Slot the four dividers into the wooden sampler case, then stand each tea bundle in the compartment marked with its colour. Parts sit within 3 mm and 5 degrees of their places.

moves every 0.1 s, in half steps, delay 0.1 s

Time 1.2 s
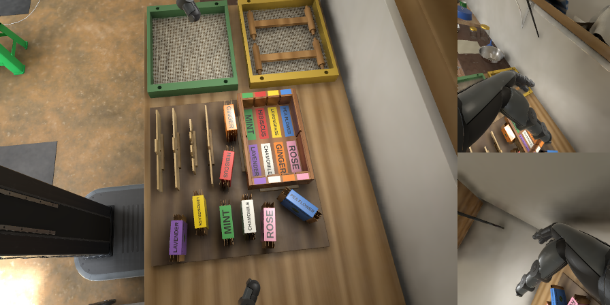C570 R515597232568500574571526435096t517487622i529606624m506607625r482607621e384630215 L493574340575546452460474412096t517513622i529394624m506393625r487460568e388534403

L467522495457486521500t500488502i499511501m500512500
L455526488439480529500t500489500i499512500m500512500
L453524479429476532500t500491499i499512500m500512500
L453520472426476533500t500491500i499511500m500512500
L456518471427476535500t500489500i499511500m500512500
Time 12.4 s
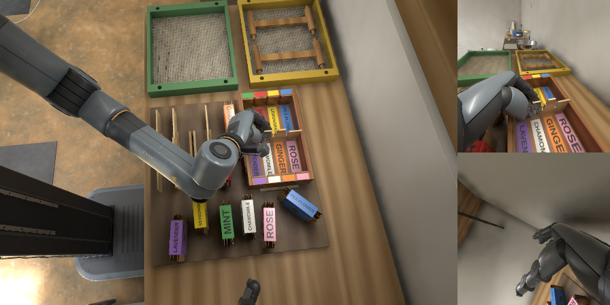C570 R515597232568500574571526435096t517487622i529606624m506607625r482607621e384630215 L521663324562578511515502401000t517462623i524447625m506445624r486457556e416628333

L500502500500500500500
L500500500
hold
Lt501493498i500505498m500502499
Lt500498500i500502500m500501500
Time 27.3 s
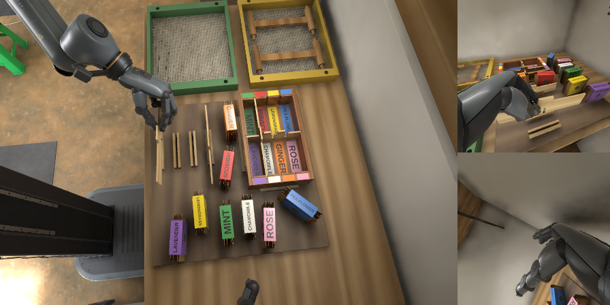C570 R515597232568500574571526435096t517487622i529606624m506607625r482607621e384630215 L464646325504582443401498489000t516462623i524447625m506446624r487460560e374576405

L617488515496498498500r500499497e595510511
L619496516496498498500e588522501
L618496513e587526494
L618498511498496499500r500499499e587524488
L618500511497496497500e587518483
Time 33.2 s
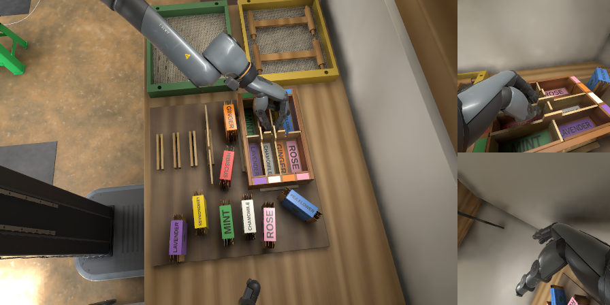C570 R515597232568500574571526435096t517487622i529606624m506607625r482607621e384630215 L527666332511581442401501484006t516466624i524444625m506443625r487458557e421598390

Lr500501505
Lt501500500r500501506
L500494500r500501505
L500476500r500500504
L500458500
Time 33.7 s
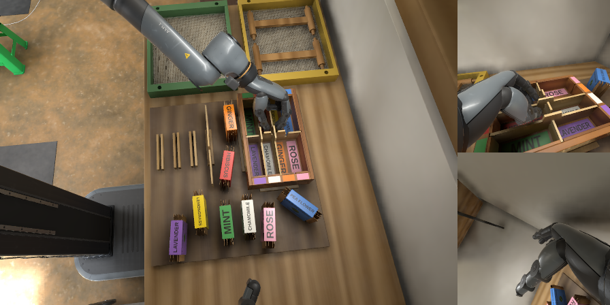C570 R516597232568500574571526435096t517487622i529606624m506607625r482607621e384630215 L527665332511581442401501484015t517469624i525437625m506438625r487460565e421597391

L499450502e501466520
L497454501
L498472499
hold
hold
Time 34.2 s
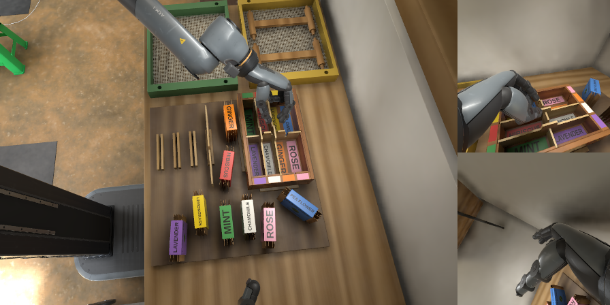C570 R515597232568500574571526435096t517487622i529606624m506607625r482607621e384630215 L527655332511581442401502484015t517469624i525437625m506437625r487460566e420591395

L497500501
L483496504502500501500t500505500i500495500m500495500
L465492507506502502500t500511500i501489500m500489500
L443490512510502506500t500513500i501488500m500487500
L428492514515502510500m500491500
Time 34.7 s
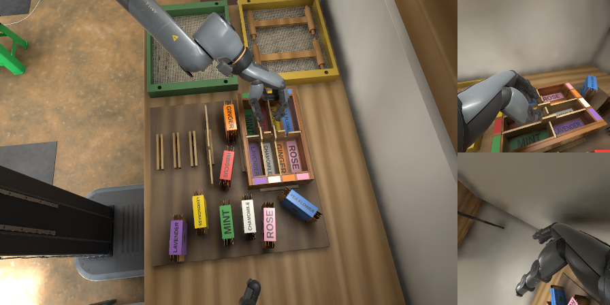C570 R516597232568500574571526435096t517487622i529606624m506607625r482607621e384630215 L522653333509583445401501485029t517476624i526430625m506430625r487460566e418590396

L426496513520504510500
L433498512518504509500
L442498509513504510500
L456498508511504509500e486470514
L467500506e489474511
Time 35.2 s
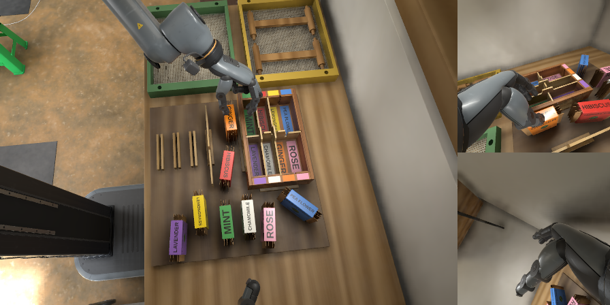C570 R515597232568500574571526435096t517487622i529606624m506607625r482607621e384630215 L503653337500591458401494487042t517482624i526424625m506424625r487460566e408581403

L477500504
L488500502502500501500
hold
hold
L500500500
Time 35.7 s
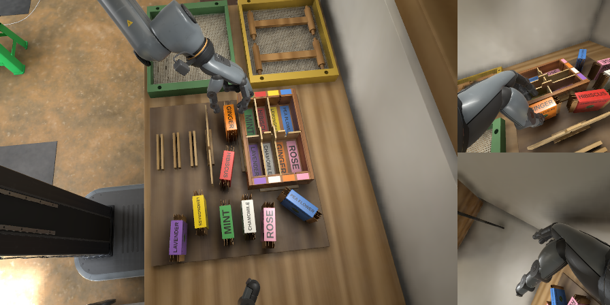C570 R515597232568500574571526435096t517487622i529606624m506607625r482607621e384630215 L499653338499592460401493487042t517482624i526424625m506424625r487460566e406578404

L500502500t500495500i500504500m500503500
L500514500t500490500i499510500m500509500
L500528500t500494500i499506500m500507500
L500532500t500494499i500503499m500503499
L498526499t500499500i500504500m500502500
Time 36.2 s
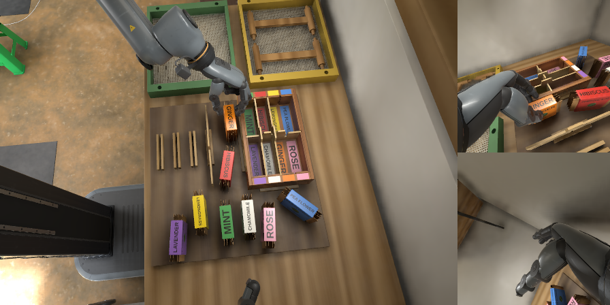C570 R515597232568500574571526435096t517487622i529606624m506607625r482607621e384630215 L499657338498592460401493487027t517475624i525432625m506431625r487460566e406580404

L499514497t500496500i500505500m500505500
hold
Lt500499499i500502499m500500499
L500502500t500494498i500503499m500501499r500500499
Lt501490497i500504498m500502498r500500497
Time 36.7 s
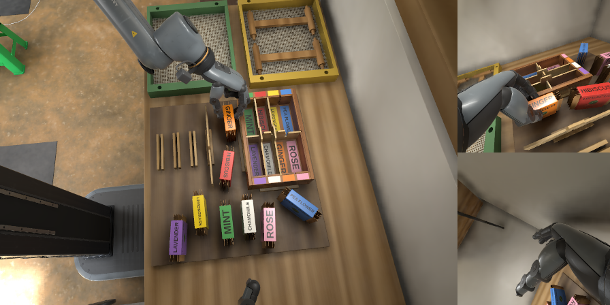C570 R515597232568500574571526435096t517487622i529606624m506607625r482607621e384630215 L499659338499592460401493487024t517474623i525435625m506433624r487459566e406583403

L500496500t501489498i500505499m500504499
L500474500i500506499r500500497
L498448499t501491498r500500497
L494418493500504500500
L486400481500510500500r500500497
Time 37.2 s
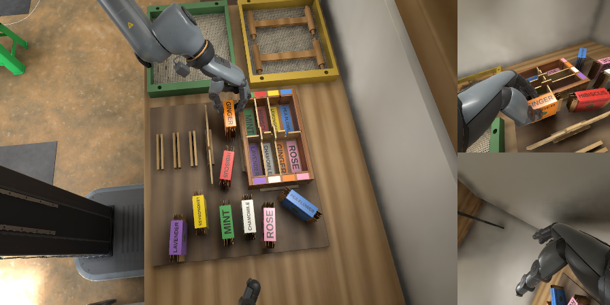C570 R516597232568500574571526435096t517487622i529606624m506607625r482607621e384630215 L499651338498592460401493487022t517472623i525434625m506433624r487459562e406579404

L466408452500520500500
L447430424500530500500r500499497
L436460407498534499500e511484500
L431488399498534499500
L428504395498534499500r500499498
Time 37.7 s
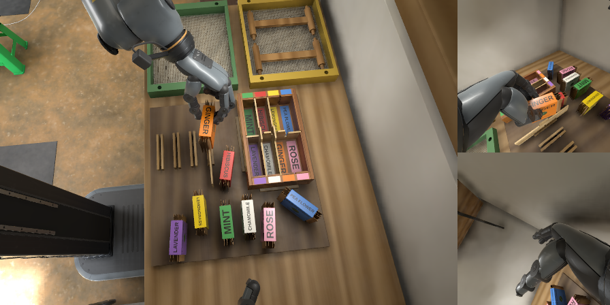C570 R515597232568500574571526435096t517487622i529606624m506607625r482607621e384630215 L484633316489592462401494514022t517472623i525434625m506433624r487458558e407568406

L431516399498534499500
L440542413498532499500
L456566433498528499500
L473580459497518501500
L489580485
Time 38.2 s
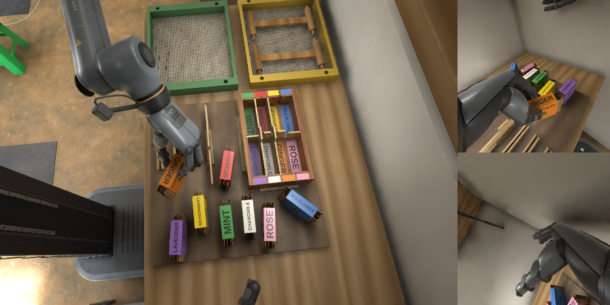C570 R515597232568500574571526435096t517487622i529606624m506607625r482607621e384630215 L470644296479591465408494540022t517472623i525435625m506433624r486458556e413583401

L495568496e493536486
L498550499e496524490
L500532500
L502516501
hold
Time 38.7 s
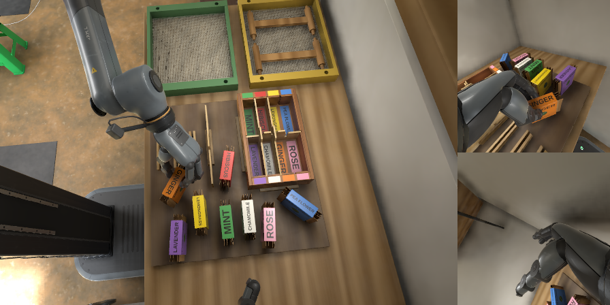C570 R515597232568500574571526435096t517487622i529606624m506607625r482607621e384630215 L469659295478591465409494541022t517472623i525435625m506433624r486458556e412592397

L500502500
hold
hold
L502502501t501493499i500505499m500503499
L503504499500498500500t500498500i500502500m500501500
Lt500501500i500499500m500499500
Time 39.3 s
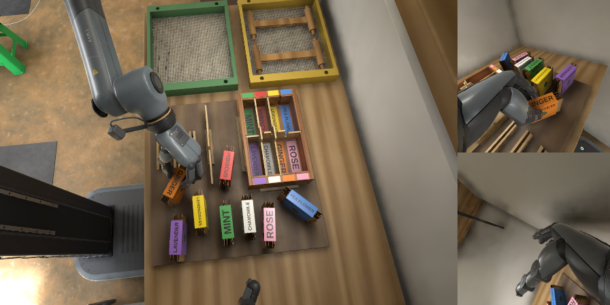C570 R515597232568500574571526435096t517487622i529606624m506607625r482607621e384630215 L470660295479591465409494540022t517472623i525434625m506433624r486458556e412593397

Lt500501500m500498500
Lt500502500i500498500m500498500
L500498500t500502500i500497500m500497500
L501482503t500504500i500496500m500497500
L504464510499498502500t500502500i500495500r500501503
L517460537494484500500t500502500i500497500r500501505
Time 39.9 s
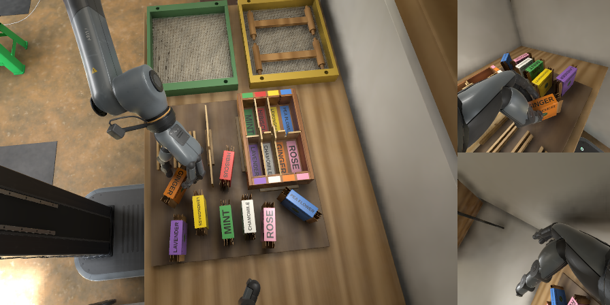C570 R515597232568500574571526435096t517487622i529606624m506607625r482607621e384630215 L470657295479591464408494539030t516476623i526430625m506429625r486458556e412592397

L532466565487468499500i500499499r500501505
L539480585485456500500r500501506
L541494590485452500500r500501505
L538506582486456498500r500501504
L534514570487464499500e452510500
